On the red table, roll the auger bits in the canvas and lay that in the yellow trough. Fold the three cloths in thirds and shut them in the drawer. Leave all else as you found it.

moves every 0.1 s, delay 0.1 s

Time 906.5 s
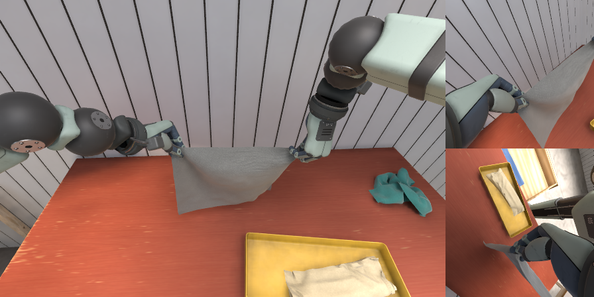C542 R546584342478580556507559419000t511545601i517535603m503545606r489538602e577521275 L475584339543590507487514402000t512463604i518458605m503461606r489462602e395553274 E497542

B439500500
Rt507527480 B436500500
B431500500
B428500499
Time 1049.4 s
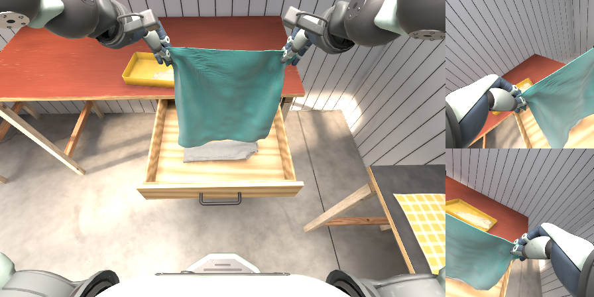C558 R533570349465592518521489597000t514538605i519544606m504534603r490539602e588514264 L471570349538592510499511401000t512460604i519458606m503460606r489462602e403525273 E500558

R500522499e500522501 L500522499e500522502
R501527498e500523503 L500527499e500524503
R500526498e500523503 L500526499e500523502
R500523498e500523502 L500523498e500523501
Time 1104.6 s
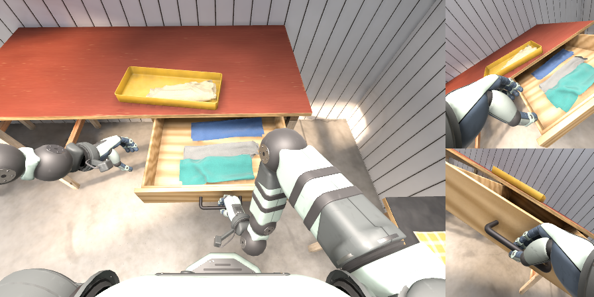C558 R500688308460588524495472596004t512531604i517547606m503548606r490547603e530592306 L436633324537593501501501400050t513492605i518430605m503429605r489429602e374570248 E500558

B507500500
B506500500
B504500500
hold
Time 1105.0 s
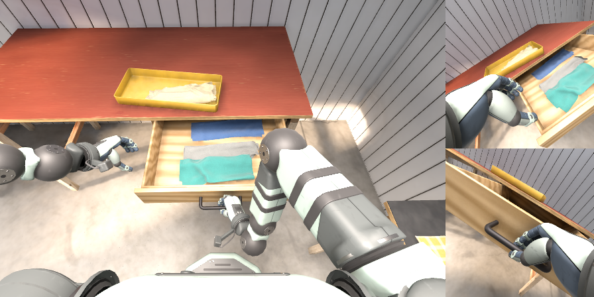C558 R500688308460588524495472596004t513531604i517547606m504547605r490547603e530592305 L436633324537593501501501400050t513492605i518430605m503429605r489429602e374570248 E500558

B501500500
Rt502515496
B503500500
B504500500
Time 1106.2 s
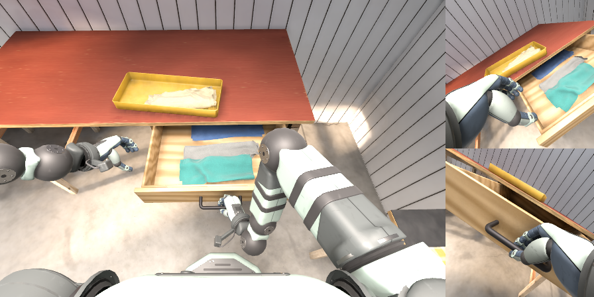C558 R500688308460588524495472596003t512531605i517547606m503547605r490547603e530592306 L435633324537593501501501400050t513492605i518430605m503429605r489429602e374570248 E500558

Rt502515494 B510500500
B509500500
B509500500
B508500501
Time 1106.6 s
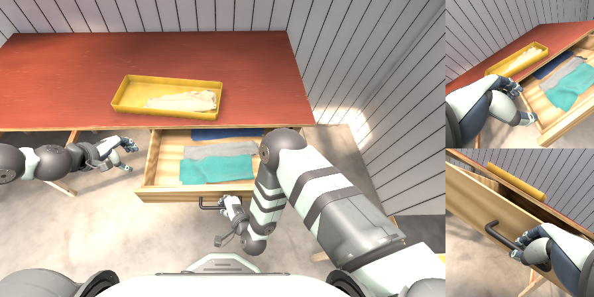C558 R500688308460589524495472596003t513532604i517547606m504547605r490547603e530592306 L436633324537593501501501400050t513492605i518430605m503429605r489429602e374570248 E500558

B507500500
B506500500
B504500500
hold
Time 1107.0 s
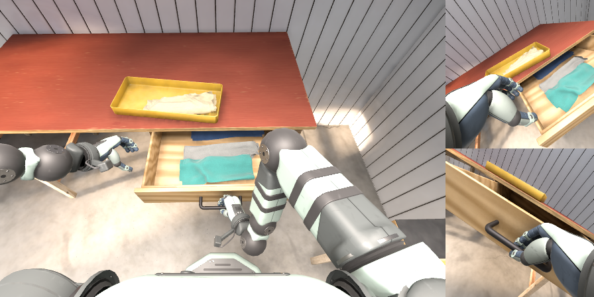C558 R500688308460588524495472596003t513532604i517547606m504547605r490547603e530592305 L436633324537593501501501400050t513492605i518430605m503429605r489429602e374570248 E500558

B501500500
B502500500
B504500500
Rm499500501 B507500500
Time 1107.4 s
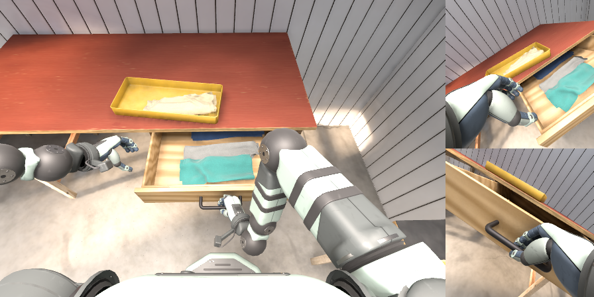C558 R500688308460588524495472596003t512532604i517547606m504547605r490547603e530592306 L436632324537593501501501400050t513492605i518430605m503429605r489429602e374570249 E500558

B509500500
B510500500
B510500500
Rm500501500 B510500500
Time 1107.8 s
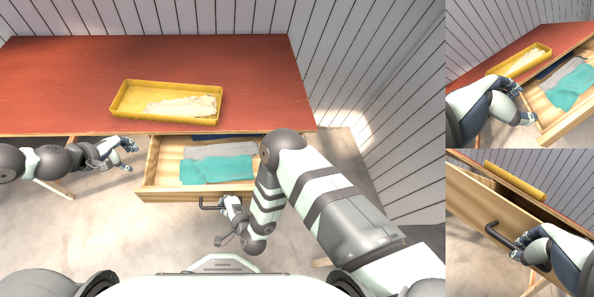C558 R500688308460589524495472596003t512531604i517547606m503547606r490547603e530592306 L436633324537593501501501400050t513492605i518430605m503429605r489429602e374570248 E500558

B508501500
B507501500
B505500500
hold
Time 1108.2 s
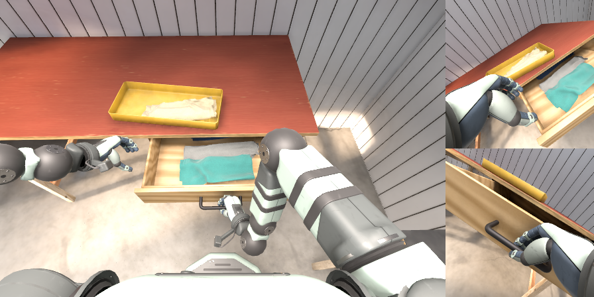C558 R500688308460589524495472596003t512531604i517547606m503547606r490547603e530592306 L436633324538593501501501400050t513492605i518430605m503429605r489429602e374570248 E500558

hold
Rm501501500
hold
Rt502516495
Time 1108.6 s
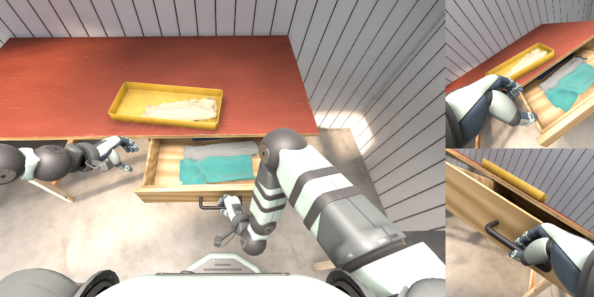C558 R500688308460588524495472596003t512531604i517547606m504548605r490547603e530592306 L436632324538593501501501400050t513492605i518430605m503429605r489429602e374570248 E500558

hold
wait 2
R501500503m499499500
R501500508t503515495
R500499515501500500500
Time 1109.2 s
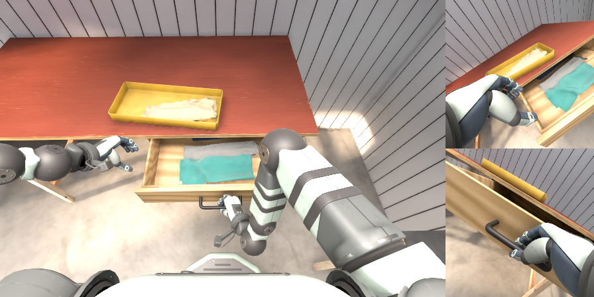C558 R500688308460589524495472596002t513533604i517547606m503547606r490547603e530592306 L436633324537593501501501400050t513492605i518430605m503429605r489429602e374570248 E500558

R500497521502500500500
R500497524503500500500
R500497524503501500500t502513495
R500497524503501500500
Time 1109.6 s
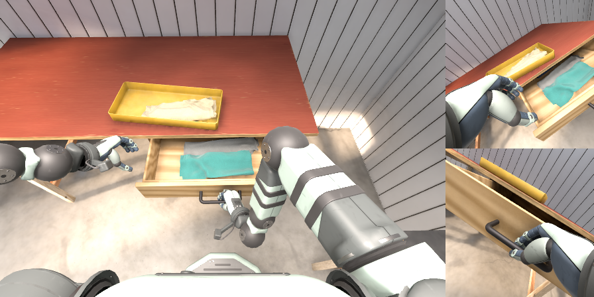C558 R500688315460588526495470595002t513532605i517547606m503547605r490547603e532591306 L435633324537593501501501400050t513492605i518430605m503429605r489429602e374570248 E500558

R500497524
R501497524503500500500
R500496524m501501500
R500496524503501501500
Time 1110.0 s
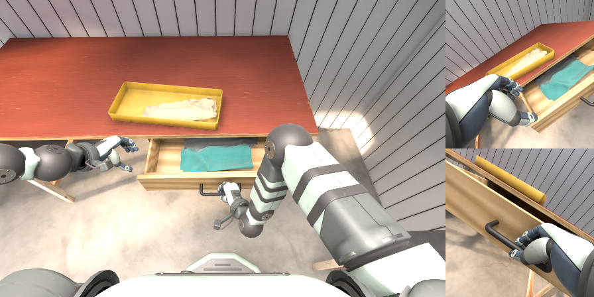C558 R500688322461588528495467594002t513532604i517547606m503546605r490547603e533590307 L435633324537593501501501400050t513492605i518430605m503429605r489429602e374570248 E500558

R500496524
R500497524503500500500t502514495m500502500
R500496524503500500500
R500496524
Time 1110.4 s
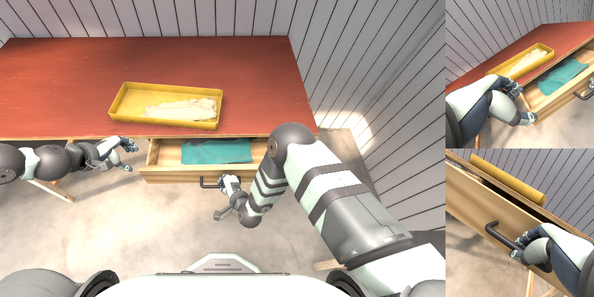C558 R499688330461587531495465593002t512532604i517547606m504547605r490547603e534589307 L435633324537593501501501400050t513492605i518430605m503429605r489429602e374570248 E500558

R500496524502501500500t502513495
R500496524503501500500
R500496524m499502501
R500496524503500500500t503513496
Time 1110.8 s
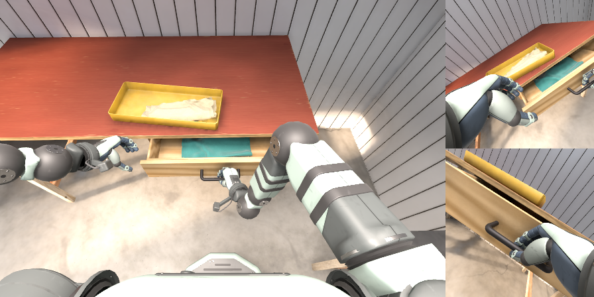C558 R499688337461586533496463593002t512532604i517547606m504547605r490547603e535589308 L435633324537593501501501400050t513492605i518430605m503429605r489429602e374570248 E500558

R500495524503500500500
R500495524
R501495524503501501500
R500495523
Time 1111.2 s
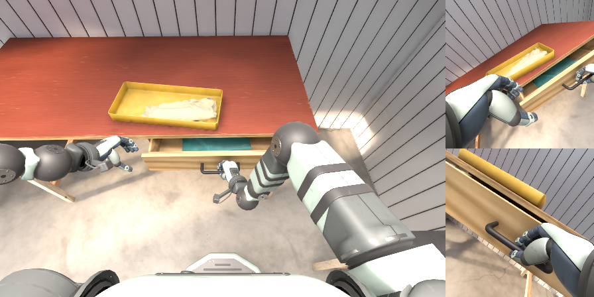C558 R499688344461585535496460592004t512531604i517547606m503547605r490547603e536590308 L435633324537593501501501400050t513492605i518430605m503429605r489429602e374570248 E500558

R500496521502500500500m500501500
R500495518502500500500
R500495514
R500496510
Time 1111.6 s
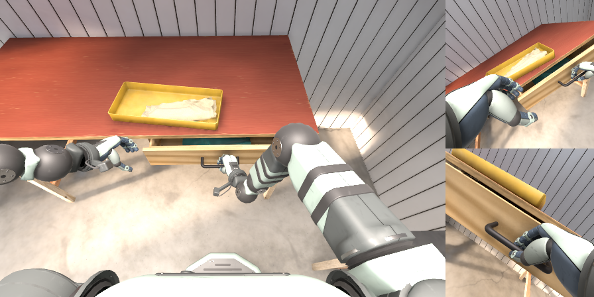C558 R499688349461585537496459591004t512531605i517547606m503547605r490547603e537591308 L435633324537593501501501400050t513492605i518430605m503429605r489429602e374570248 E500558

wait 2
Rt503515496m501501501
hold
R500495506t503515495m501500500
R500495508
R500495509
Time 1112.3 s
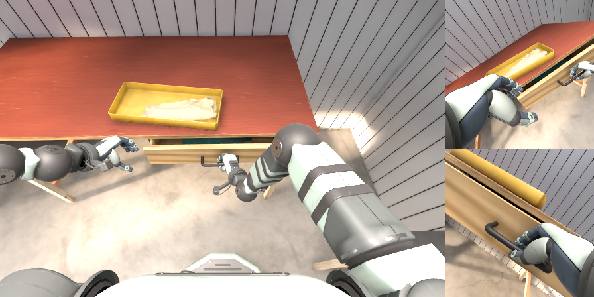C558 R499688350461585537496459591004t512531605i517547606m504548606r490547603e537591308 L435633324537593501501501400050t513492605i518430605m503429605r489429602e374570248 E500558

R500495509m499499500
R500495509
R500495509t504516495
R500495509
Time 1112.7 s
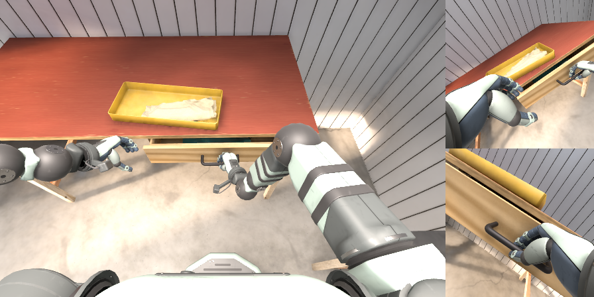C558 R499688352461585537496459591004t512531605i517547606m503547606r490547603e537591308 L435633324537593501501501400050t513492605i518430605m503429605r489429602e374570248 E500558

R500495509
R500495509t504516494
R500495509
R500495509
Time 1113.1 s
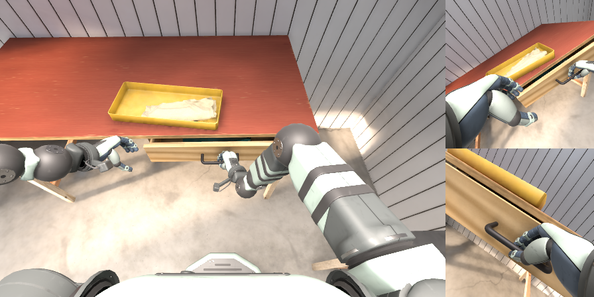C558 R499688353461585537496459591004t513531605i517547606m503547606r490547603e537591308 L435633324537593501501501400050t513492605i518430605m503429605r489429602e373570248 E500558

R500494509t503516494
R500494509
R500494509
R500494509502501501500
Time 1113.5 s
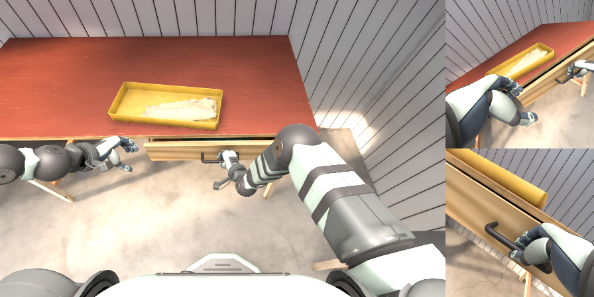C558 R499688354461585536496459591004t512531604i517547606m503547606r490547603e537591308 L435633324537593501501501400050t513492605i518430605m503429605r489429602e374570248 E500558

R500494509t504517494
R500494510
R500493510
R500493510
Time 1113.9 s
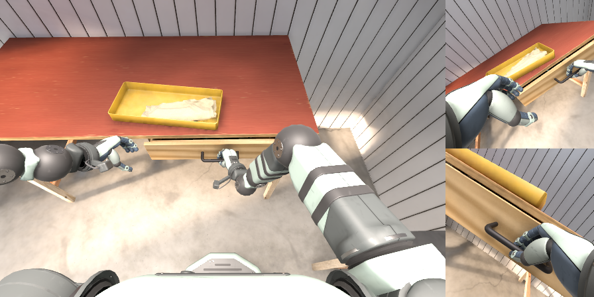C558 R499688356461584537496458591004t512531604i517547606m503547606r490547603e537592307 L435633324537593501501501400050t513492605i518430605m503429605r489429602e373570248 E500558

R500493510
R500493510
R500493509t504518494
R500493509
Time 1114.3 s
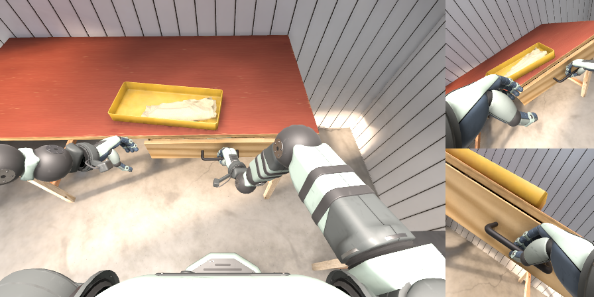C558 R499688357461584537496458591004t512531604i517547606m503547606r490547603e538592307 L435633324537593501501501400050t513492605i518430605m503429605r489429602e374570248 E500558

R500493510
R500493510
R500493510
R500493509t504519493
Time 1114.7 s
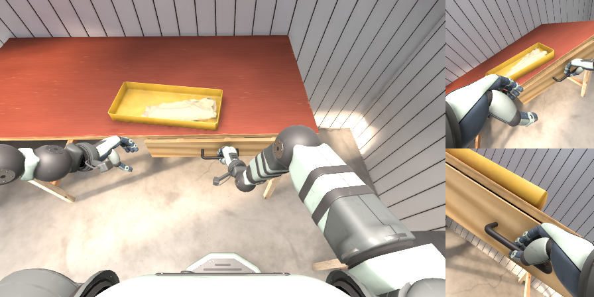C558 R499688358461584537496458591004t512530605i517547606m503547606r490547603e538592307 L435633324537593501501501400050t513492605i518430605m503429605r489429602e373570248 E500558

R500493509
R500493510t505520493
R500492510
R500492510
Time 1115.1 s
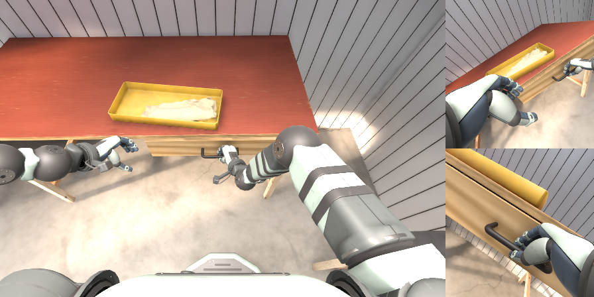C558 R499688360461584537496458591004t512531605i517547606m503547606r490547603e538592307 L435633324537593501501501400050t513492605i518430605m503429605r489429602e374570248 E500558

R499492510
R499492510
R499492509t505520492
R500492509
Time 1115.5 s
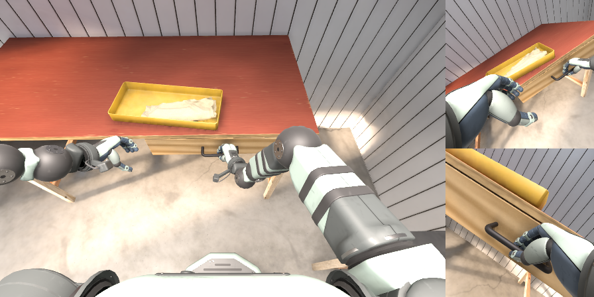C558 R499688361461584537496458591004t512531605i517547606m503547606r490547603e538593307 L435633324537593501501501400050t513492605i518430605m503429605r489429602e373571247 E500558

R500492509
hold
hold
hold
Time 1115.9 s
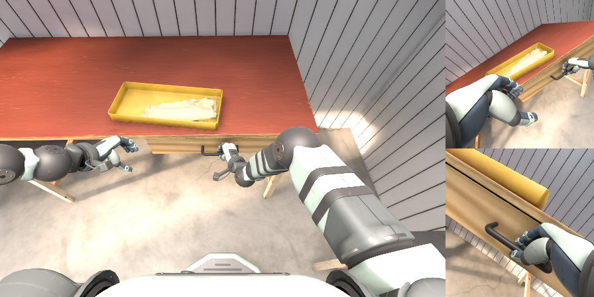C558 R499688362461584537496458591003t512532604i517547606m503547606r490547603e538593307 L435633324537593501501501400050t513492605i518430605m503429605r489429602e374571247 E500558

R499491507
R499491508
hold
R500492508
R500492509
